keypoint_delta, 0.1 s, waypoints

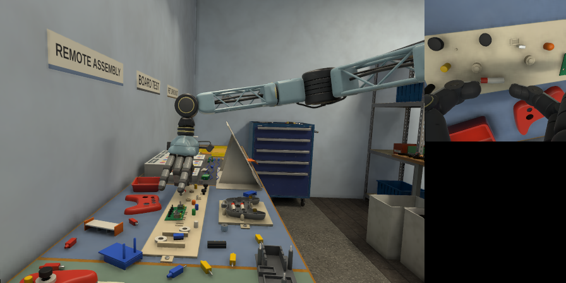R -95 266 948, -2 99 -11, -20 -12 -97, 42, tips 0 -34 158, 30 122 159, 0 31 160, -30 124 157. Camera 1103, 0 11 99, 100 -3 0

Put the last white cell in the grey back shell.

R499520502499499495503500504t500500500i500502498m500500500r500499501
